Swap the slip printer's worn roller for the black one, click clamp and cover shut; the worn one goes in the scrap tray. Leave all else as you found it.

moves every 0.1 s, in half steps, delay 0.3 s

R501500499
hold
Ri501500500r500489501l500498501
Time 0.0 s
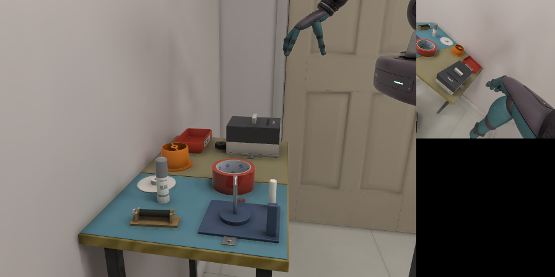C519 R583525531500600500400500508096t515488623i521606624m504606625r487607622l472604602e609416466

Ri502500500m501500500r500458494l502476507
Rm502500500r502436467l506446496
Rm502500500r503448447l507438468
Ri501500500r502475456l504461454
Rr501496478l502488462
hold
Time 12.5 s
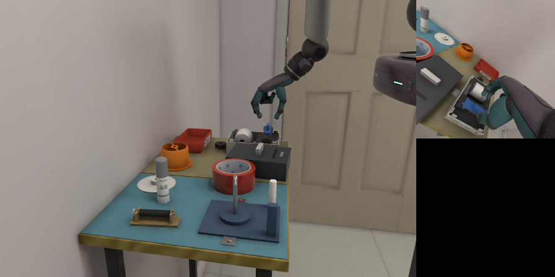C519 R549572501494600501403494522037t515521624i523573625m506573625r490541565l479539559e571439473

hold
hold
hold
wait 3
R500512497t500504500i500495500m500495500
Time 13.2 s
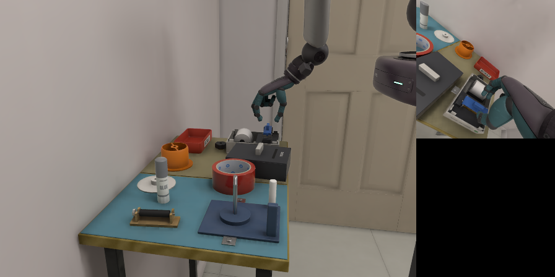C519 R549573502494600501403494522037t515521624i523573625m506573625r490541565l479539559e571440474

R500524497
R500532497m500495500
R501530499t500503500i500495500m500495500
R501524499t500503500i500495500m500495500
R501516499t500503500i500495500m500495500
Rt500503500i500495500m500495500
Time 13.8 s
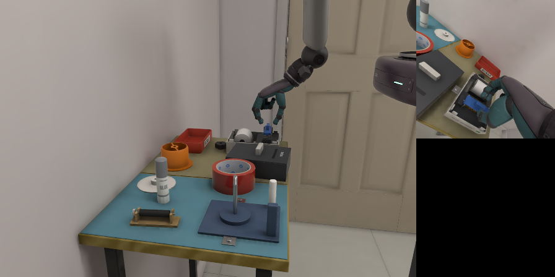C519 R549576502494600501403494522029t515524624i523568625m506568625r490541565l479539559e569443475

Rt500503500i500495500m500495500
Rt500504500i500495500m500495500
Rt500504500i500495500m500495500
Rt500504500i500495500m500495500
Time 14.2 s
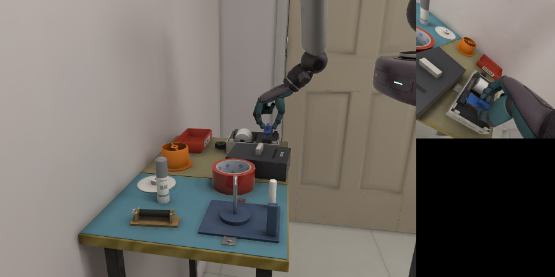C519 R549579502494600501403494522019t515528624i523561625m506562625r490541565l479539559e567446477

Rt500504500i500495500m500495500
Rt500504501i500499500m500500499
Rt500504500m500501499
Rt500501500i500497499m500498499
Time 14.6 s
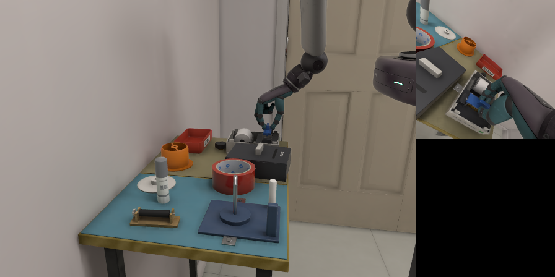C519 R549579502494600502403493522009t515532624i524556626m506556626r490541565l479539559e567446477

R503500500t501513495i498490496m500491496r500500499l500501499
Rt503525489i496483493m499484493r500500497l501501498
Rt505535482i495479491m498481490l501501497
Ri496480491r500500497
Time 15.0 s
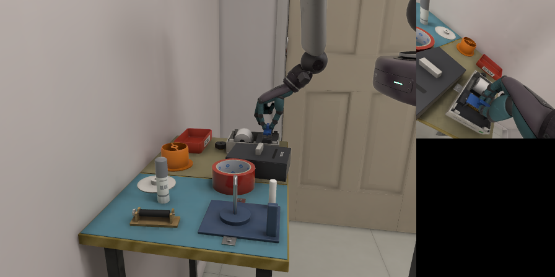C519 R549579502494600502403494522006t515535624i524556626m506556625r490541565l479539559e567446477

Ri496479491m498482490r500500497l501500498
R503496500l500500498
R504490499r500500497l500500498
R504480499
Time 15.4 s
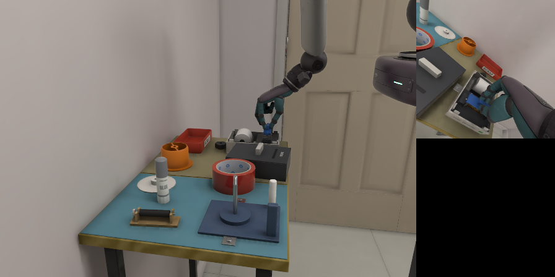C519 R549579502494600501403494522003t516537624i524554626m507555625r490541562l479540556e567446476

R504468499r500501497l500501498
R497448497
R485428489499500496500
R456428475496500490500i494482491r500501498l500501498
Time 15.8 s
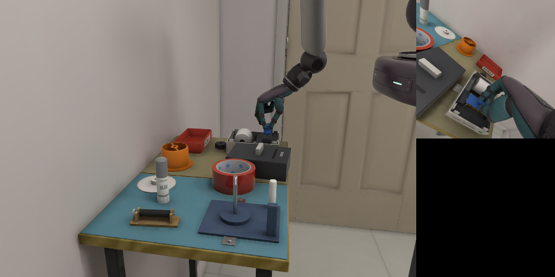C519 R549578502494600501403494522002t515536624i525553626m506554625r490541559l479540554e568444476

R420440459495500480500
R391458445494500476500
R374476436496500474500
R374488436495500477500e494494476
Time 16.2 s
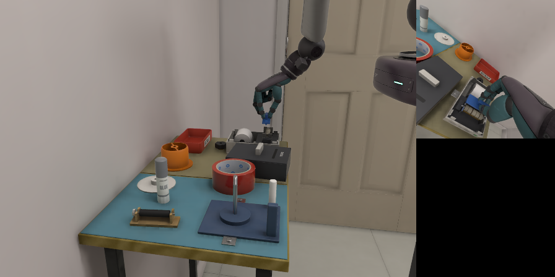C519 R544568499498600500402498522002t515536624i525553626m506554625r490542556l478541551e574434468

R385496442497500481500e484506485
R399500451498500483500e463518468
R407516454498500483500e430538426
R407542454497500479500e398570393
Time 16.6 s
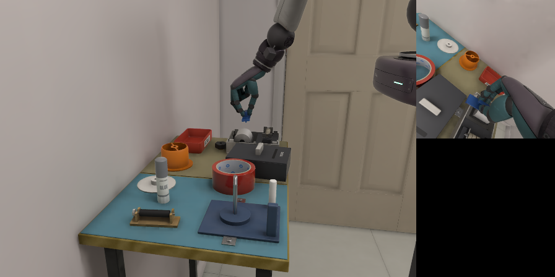C519 R528565490510599497403511521002t515536624i525553626m506554625r490542556l478541551e575431462

R417578456495500477500e384600392
R439610469496502474500e389620422
R467624481495502477500
R487620495498502483500
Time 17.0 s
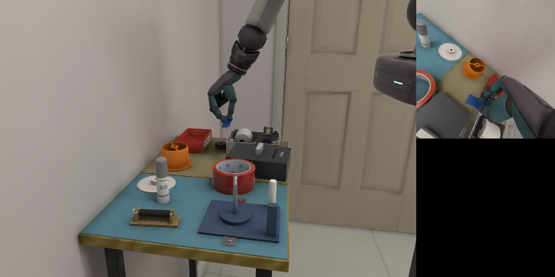C519 R511570482522597495405523520002t515536624i525553626m506554625r490542556l478541551e561440450

R497602500498500489500
R501576501499500496500
R503550500
hold
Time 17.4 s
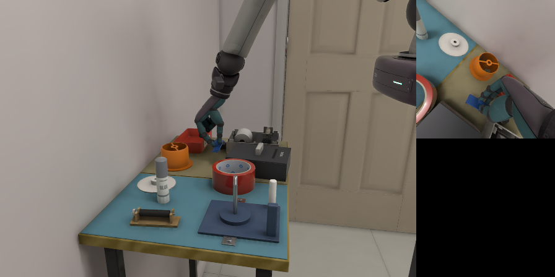C519 R507589480533594493408533520002t515536624i525553626m506554625r490542556l478541551e548457445

hold
hold
hold
hold
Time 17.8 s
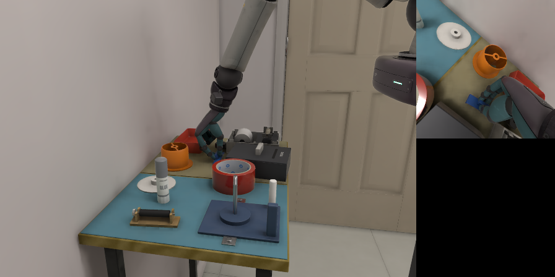C519 R507595480533594492408534520002t515536624i525553626m506554625r490542556l478541551e546462447

hold
hold
R501498501
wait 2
R501500501t503521492i496490496m500490495
R503502500t500502500i500499500m500499500
Rt500498500i500502500m500502500
R503498500t500496500i501504500m499504500
R503496500t500492499i501511499m499510499r500499502l500499501
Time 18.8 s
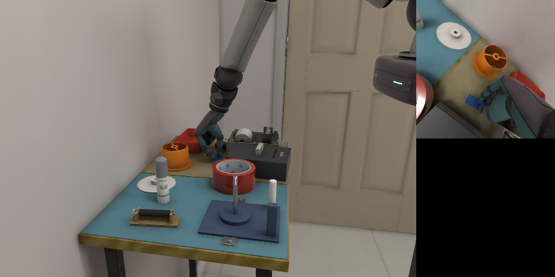C519 R507595480533594492408534520003t515536624i524554626m506554626r490542556l478541551e546462447

R499490501t500479499i500525498m500520499r500499504l500499503
R494476503t500485500i499519499m501518500
R490458504t500491500r500499506l501499506
R491428502501500504500l501500504e521454481
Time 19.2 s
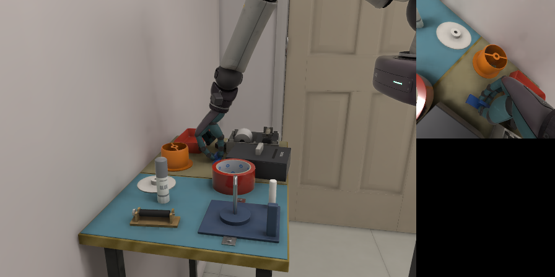C519 R507595480533594492408534520016t515529624i526561626m505561625r490542557l478541551e546462447

R500402503502500509500i499500500r500499504l500500503
R522382510502500514500l500500502
R549378521505500517500r500500502
R575402535505500520500i500499501
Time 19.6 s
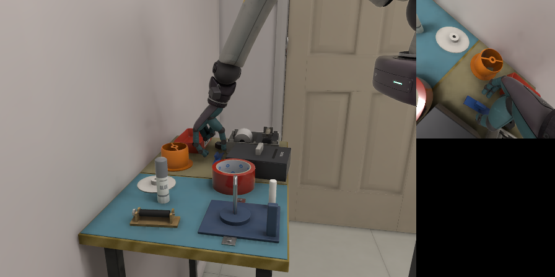C519 R505588480532594493408533520045t515517624i524577625m506576625r490540563l479540557e549456444

R594434544505500520500
R609464552503500519500l500499501e598432614
R616482554502500517500e578454592
R622494554503500516500
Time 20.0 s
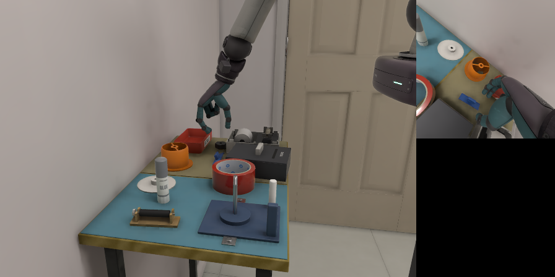C519 R511571484523597495405523521044t515517624i524576625m506576625r490540565l478540559e562439451

R627500557505500517500
R630512560506500519500
R620528558506500522500
R601546549506500519500
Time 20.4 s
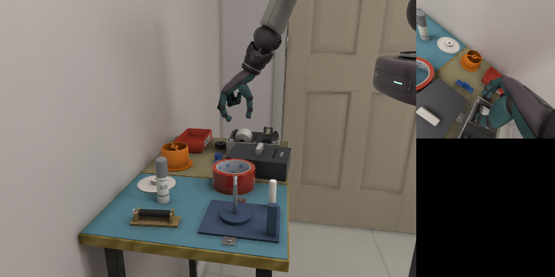C519 R529568492514599496403514522044t515517624i524576626m506576625r490540565l478539560e572433463

R568554533505500514500
R540550518504500510500
R519534507
hold
